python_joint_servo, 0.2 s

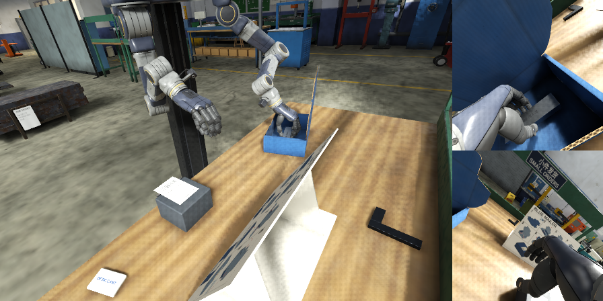R joints 7 5 5 117 21 -75 -24, 481 -203 203, 25 6 -97, 93 25 26, 45, tips 15 17 124, 21 77 125, 4 77 125, -12 77 121, -28 80 109. L joints 51 48 -113 93 7 -76 96, 467 191 30, 0 0 -100, -87 -50 0, 30, tips 15 -23 125, 20 -68 126, 4 -68 125, -13 -67 122, -28 -63 109. Torso joints 675. Base. Camera 1028 -530 521, -70 49 -53, 61 79 -8
right.servo_j([0.124, 0.094, 0.082, 2.049, 0.373, -1.309, -0.412])
right.gripper.move(0.045)
right.move_thumb(0.015, 0.017, 0.124)
right.move_index(0.021, 0.077, 0.125)
right.move_middle(0.004, 0.077, 0.125)
right.move_ring(-0.012, 0.077, 0.121)
right.move_little(-0.028, 0.080, 0.109)
left.servo_j([0.898, 0.837, -1.969, 1.620, 0.116, -1.327, 1.678])
left.gripper.move(0.030)
left.move_thumb(0.015, -0.023, 0.125)
left.move_index(0.020, -0.068, 0.126)
left.move_middle(0.004, -0.068, 0.125)
left.move_ring(-0.013, -0.067, 0.122)
left.move_little(-0.028, -0.063, 0.109)
torso.move(0.675)
base.move(0.000, 0.000, 0.000)

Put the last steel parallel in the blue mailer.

right.move_thumb(0.015, 0.016, 0.124)
left.servo_j([0.898, 0.837, -1.970, 1.620, 0.116, -1.327, 1.678])
left.gripper.move(0.038)
left.move_thumb(0.015, -0.019, 0.125)
left.move_index(0.020, -0.074, 0.126)
left.move_middle(0.004, -0.073, 0.125)
left.move_ring(-0.013, -0.073, 0.122)
left.move_little(-0.028, -0.070, 0.109)
